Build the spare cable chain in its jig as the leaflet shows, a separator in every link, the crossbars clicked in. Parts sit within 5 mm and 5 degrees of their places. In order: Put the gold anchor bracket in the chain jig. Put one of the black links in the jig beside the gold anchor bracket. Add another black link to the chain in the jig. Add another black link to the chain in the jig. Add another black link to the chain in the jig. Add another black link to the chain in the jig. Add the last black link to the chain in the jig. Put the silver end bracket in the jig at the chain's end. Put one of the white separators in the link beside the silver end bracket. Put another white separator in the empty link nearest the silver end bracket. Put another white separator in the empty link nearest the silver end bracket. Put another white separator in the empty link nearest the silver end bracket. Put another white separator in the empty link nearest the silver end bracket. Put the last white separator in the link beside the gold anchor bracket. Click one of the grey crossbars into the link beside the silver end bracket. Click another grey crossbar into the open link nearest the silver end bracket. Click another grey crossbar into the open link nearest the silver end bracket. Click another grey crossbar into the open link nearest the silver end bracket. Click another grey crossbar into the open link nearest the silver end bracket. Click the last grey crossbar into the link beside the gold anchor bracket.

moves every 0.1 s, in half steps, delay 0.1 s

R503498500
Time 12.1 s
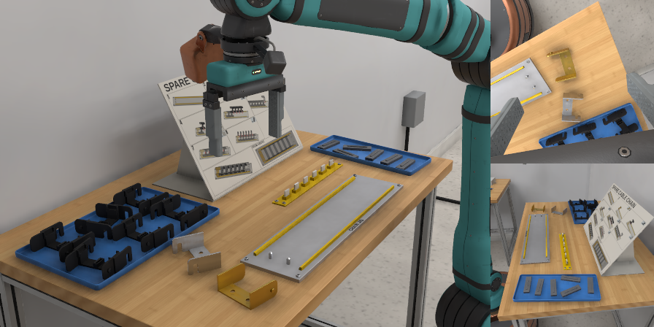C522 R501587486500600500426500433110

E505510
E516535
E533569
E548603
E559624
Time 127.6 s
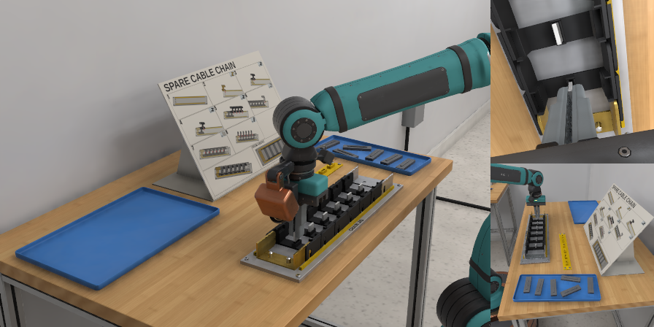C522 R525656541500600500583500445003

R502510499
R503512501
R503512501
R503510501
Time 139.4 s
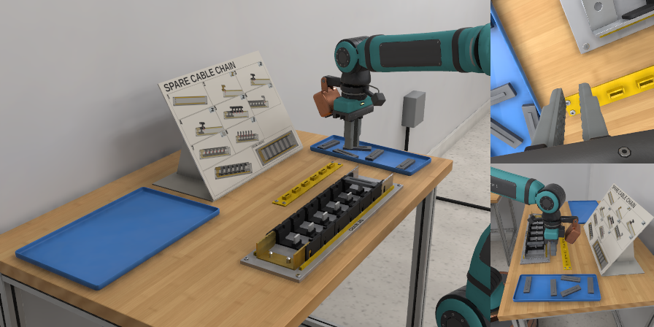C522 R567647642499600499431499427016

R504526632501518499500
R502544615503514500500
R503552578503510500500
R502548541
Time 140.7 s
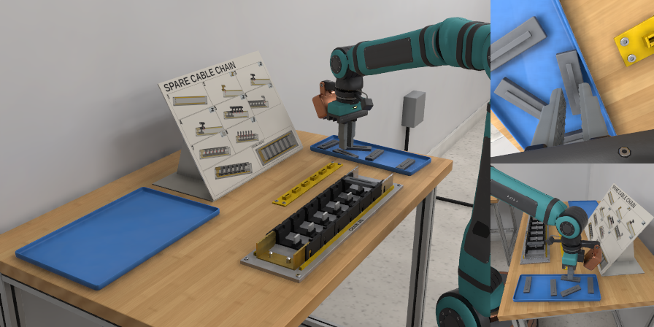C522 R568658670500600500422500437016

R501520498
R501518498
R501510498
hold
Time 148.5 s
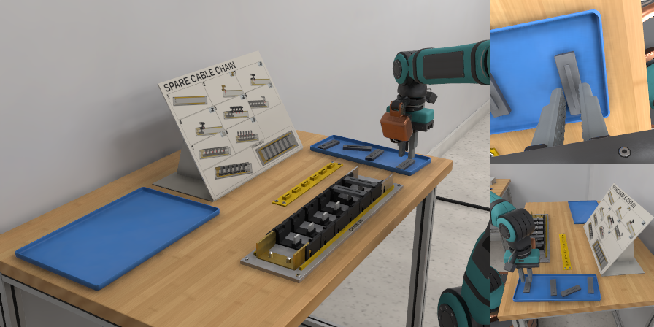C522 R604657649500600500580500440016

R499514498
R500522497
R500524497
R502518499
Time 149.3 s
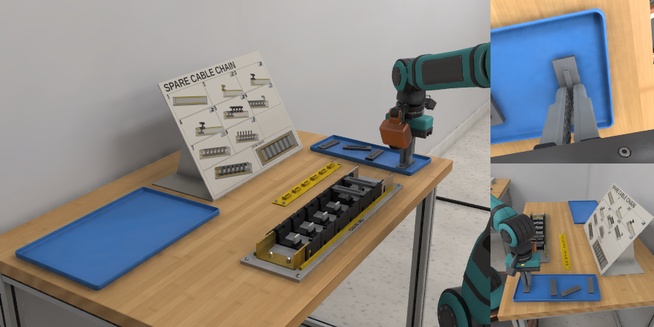C522 R604661649500600500580500440005

hold
R500486497
R499470496
R490444483500508500500
R475428464500518500500
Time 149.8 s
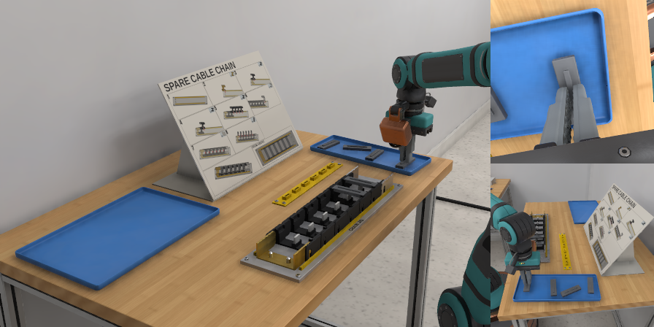C522 R603658649500600500580500440005

R453432438500538500500
R435448414500554500500
R424470399500566500500
R421486391500570503500
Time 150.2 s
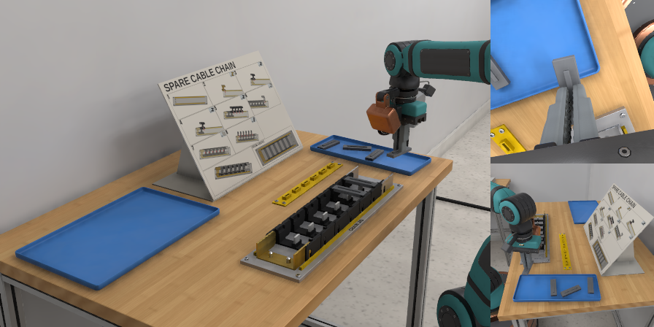C522 R595648638501600500564500423005

R419494391500570503500
R420498392499570502500
R423498396499568502500
R423500397499568504500
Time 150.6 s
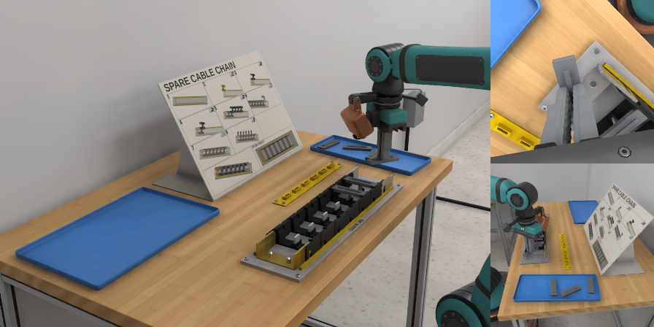C522 R581647620501600501528500404005

R425500398499566504500
R425500399497566504500
R425500399498566502500
R424500400498566502500
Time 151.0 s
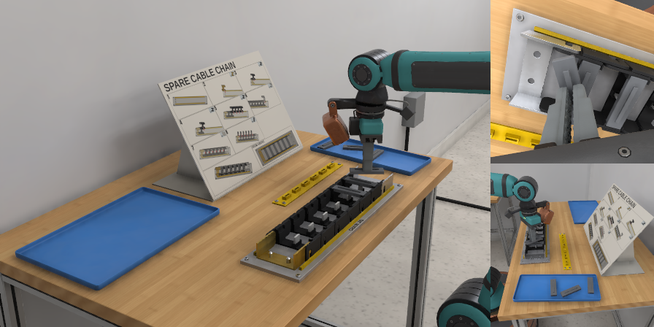C522 R570647605501600501494501400005

R423502399498564502500
R422504398499560502500
R430508406498550501500
R447516430498532501500
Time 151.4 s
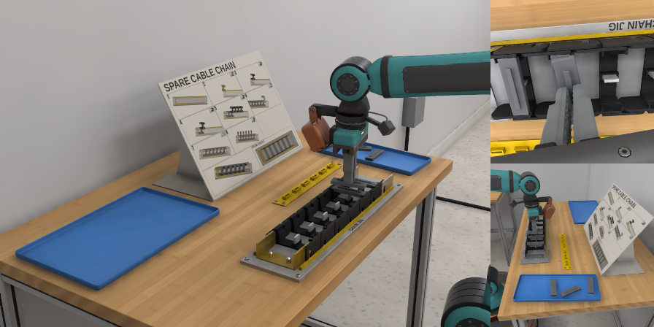C522 R556647586500600501454501411005

R467518454498516501500
hold
R495506492498502501500
hold
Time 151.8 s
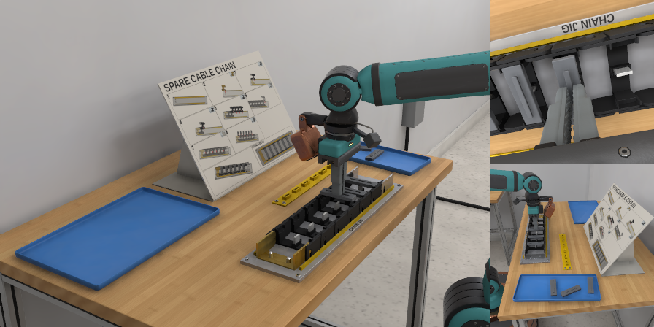C522 R550650579500600500445501416005

hold
R501500497
hold
R501502497
R501504497
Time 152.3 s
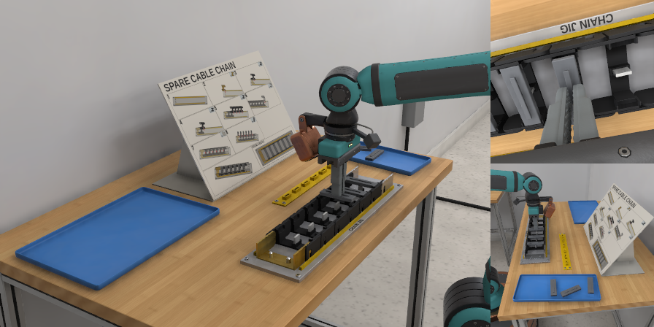C522 R550650579500600500445500417005

R502510499
R502516499
R500520500
R500522500
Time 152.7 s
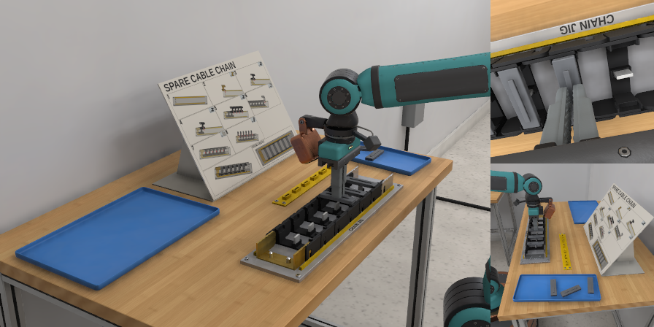C522 R550652579500600500445500417005

R502524499
R502522499
R502522499
R502518499
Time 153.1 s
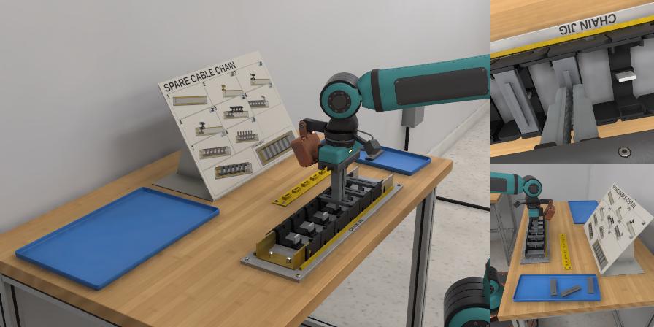C522 R550654579500600500445500417005

R502504499
R501496497
R502494499
hold
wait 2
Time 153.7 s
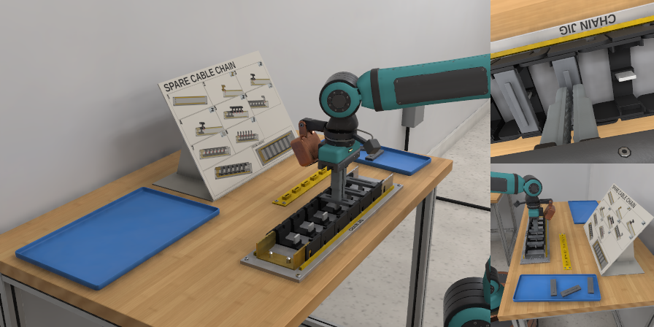C522 R550653579500600500445500417005

R499500498
R499502498500500500511
hold
R502502499
R502500499
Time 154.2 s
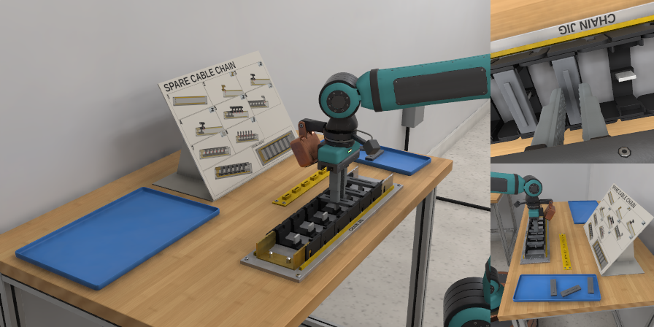C522 R550654579500600500445500417016

R502498499
R502488499
R502474503
R512462526500494500500
R524460554500486500500
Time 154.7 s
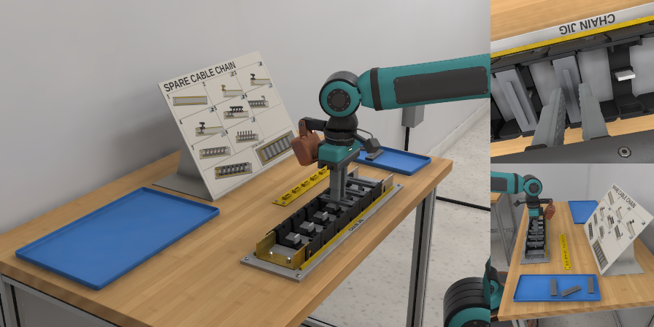C522 R550652579500600500445500417016

R537470586500468500500
R545484606502452499500
R550494619502440499500
R553498623502434499500
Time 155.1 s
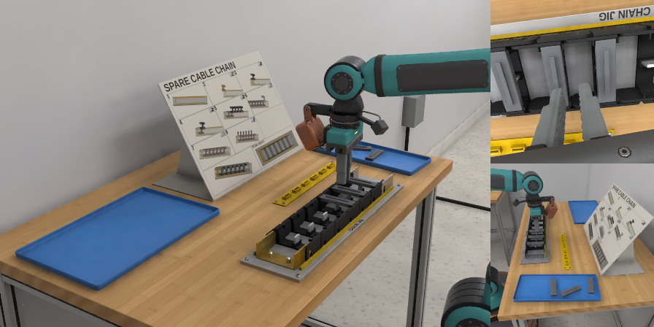C522 R555647591500600499458499409016

R553498624502432499500
R552498625502432500500
R552498624502432500500
R554500626502432500500
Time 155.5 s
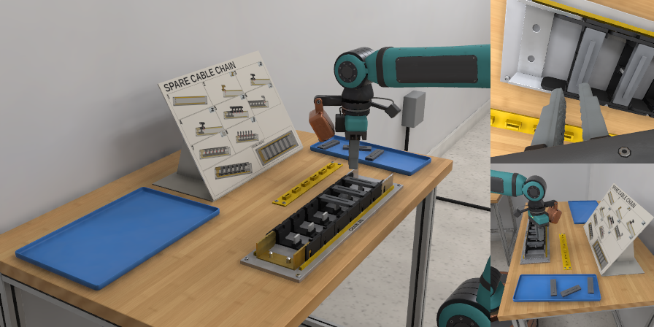C522 R564647612500600499496499400016

R553500625502432498500
R553500626502432498500
R552500625502432499500
R552500624503432499500
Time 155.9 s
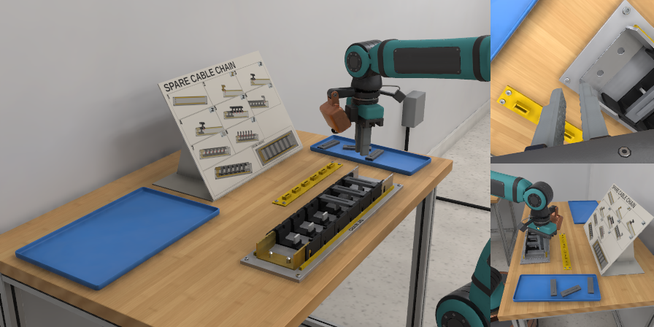C522 R572647633499600499535499406016

R553502624503432499500
R552508621503434499500
R549526613501442498500
R543542598501452499500
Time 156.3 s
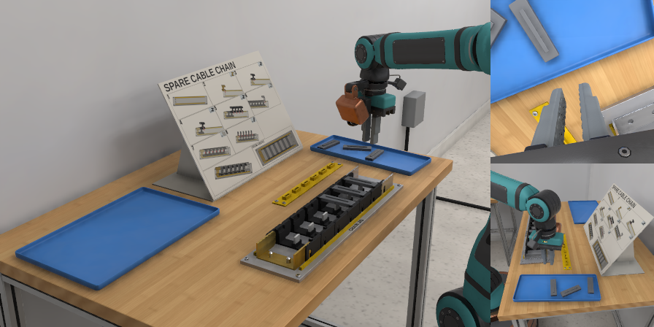C522 R581647654499600499568500427016

R530552567503470497500
R517546535503484498500
R505530511
R501514502
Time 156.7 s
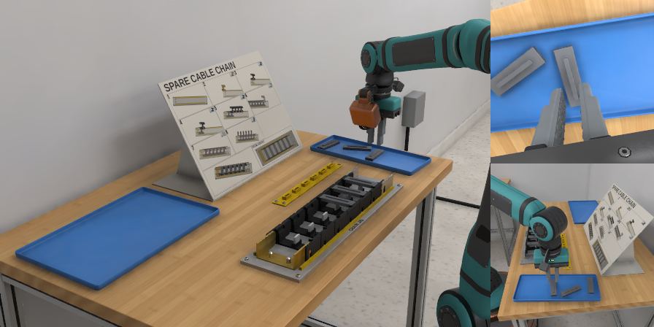C522 R587655667500600500582500443016

hold
hold
hold
R499506498
R501514497
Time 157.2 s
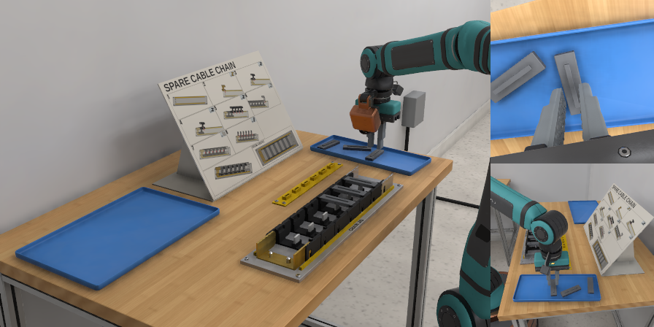C522 R587657667500600500583500444016

R501522497
R502524499
R502518499
R502510499498500501484
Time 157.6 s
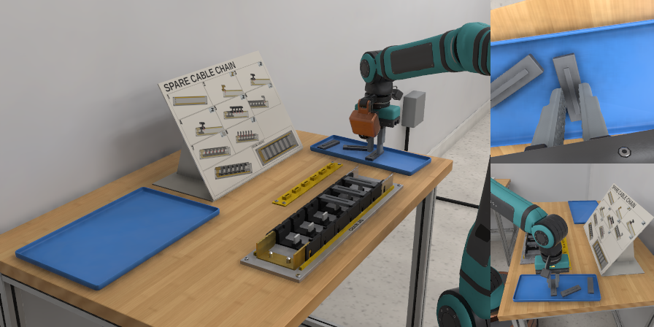C522 R587661667500600500583500444016

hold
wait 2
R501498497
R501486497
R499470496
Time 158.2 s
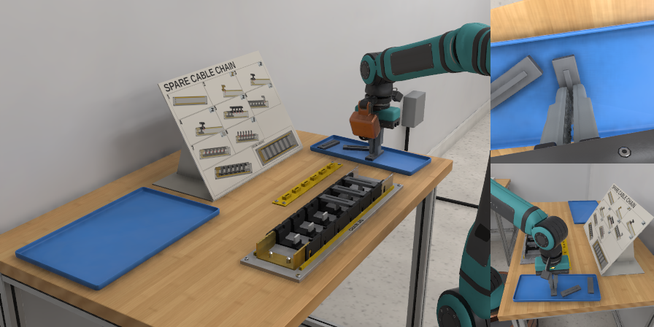C522 R587661667500600500583500444005

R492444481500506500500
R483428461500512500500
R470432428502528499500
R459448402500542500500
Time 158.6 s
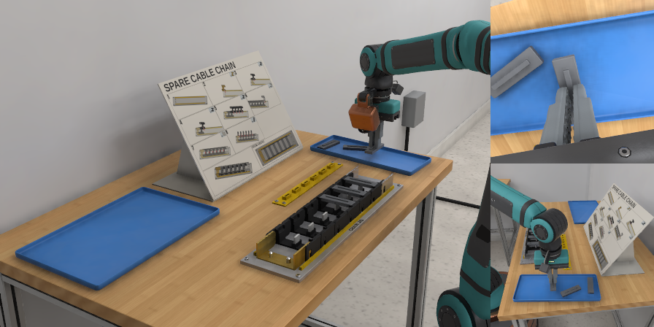C522 R586654665500600500581500442005

R449470382500552500500
R446484377500556503500
R446492374500558503500
R445498374499560502500
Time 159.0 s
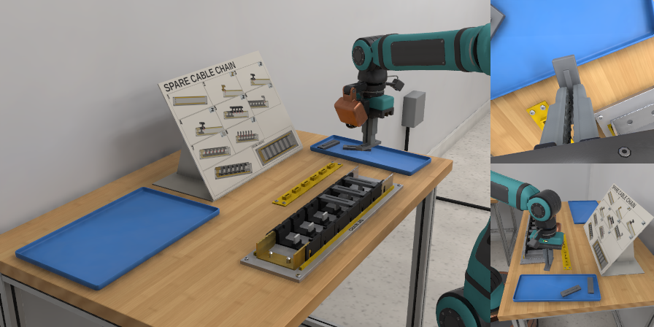C522 R578647647501600500563500422005

R446498372499560502500
R446500374499560502500
R446498374499560502500
R445500374499560502500
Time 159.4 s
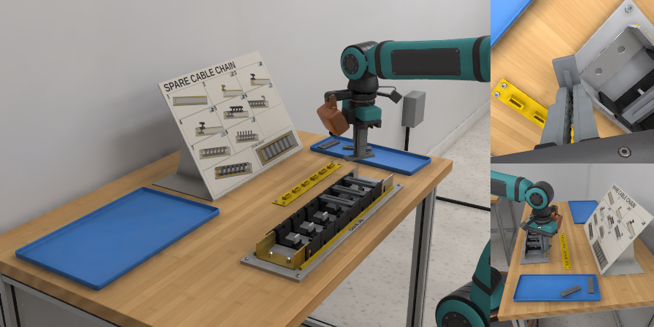C522 R568647626501600501532501405005

R446498374498560501500
R446500373498560502500
R445498373498560502500
R444500374498558502500
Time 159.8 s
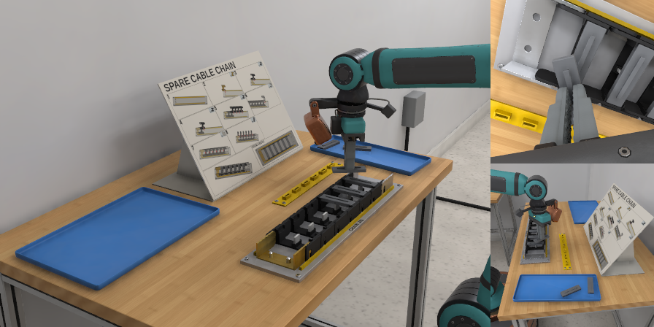C522 R559647605501600501497501400005

R445498374498558502500
R445500375498558502500
R447502378499552502500
R448506385497544503500
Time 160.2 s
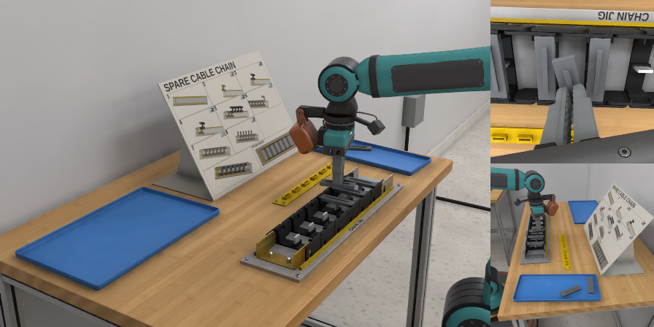C522 R550647584501600501463501407005

R461514410496528502500
R473518440
R487516468497506499500
hold
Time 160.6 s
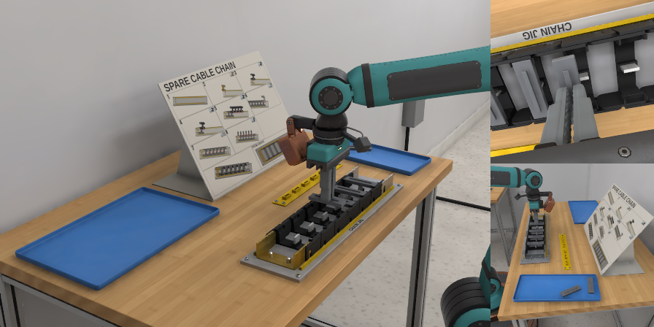C522 R543649568500600501446500416005

hold
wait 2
R500500500
R500504500501500502500
R500510500
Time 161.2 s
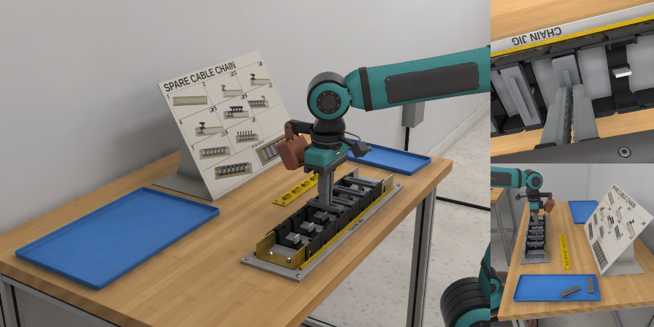C522 R542650566500600500445500417005

R502514499
R502518499
R502522499
R502524499
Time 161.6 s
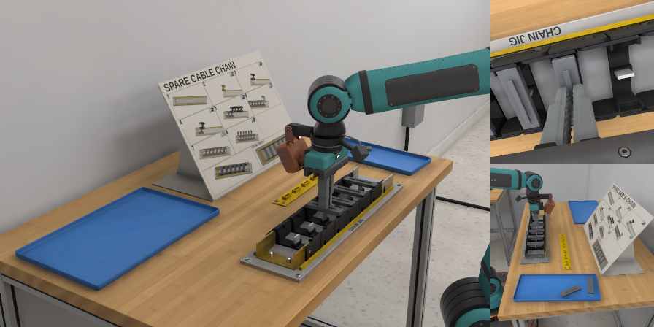C522 R542652566500600500445500417005

R502522499
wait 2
R502508499
R502496499
R502492499
hold
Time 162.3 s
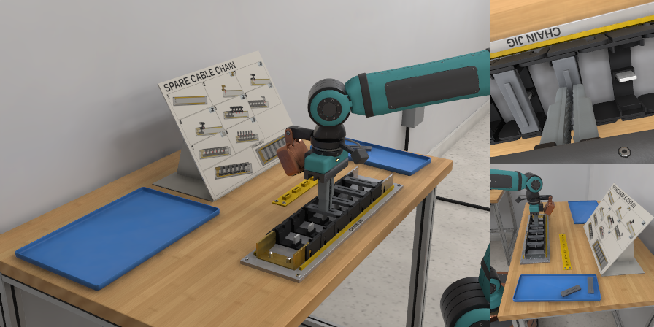C522 R542654566499600500445500417005

hold
hold
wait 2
R499500498
R499504498500500500511
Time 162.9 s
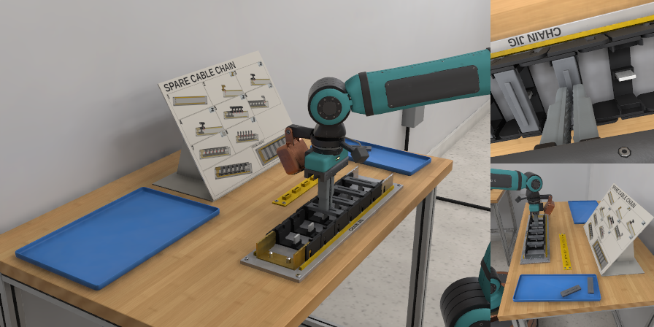C522 R542653566500600500445500417005

hold
R502502499
hold
R502496499
R502486499
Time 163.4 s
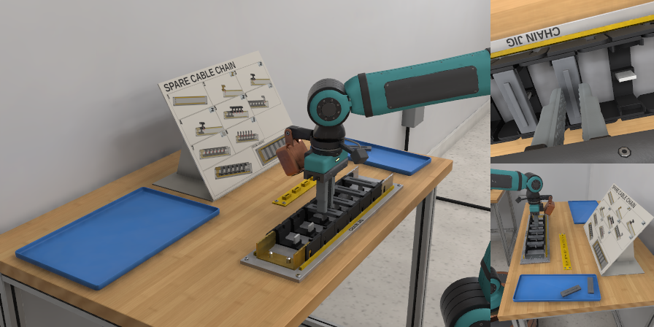C522 R542654566500600500445500417016

R502474503
R510464527
R520460556500498500500
R531470590500494500500
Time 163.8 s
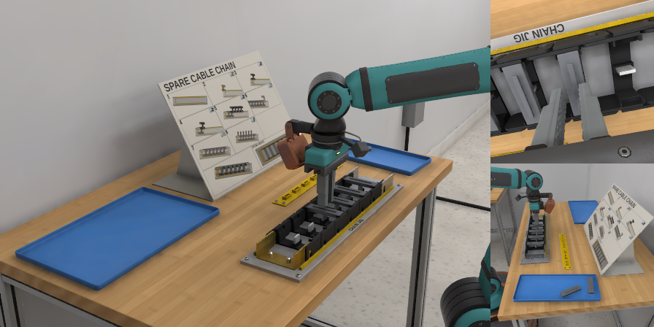C522 R542650569500600500445500417016

R535482611502492499500
R540492624502488499500
R540496628502488499500
R541498629502486499500
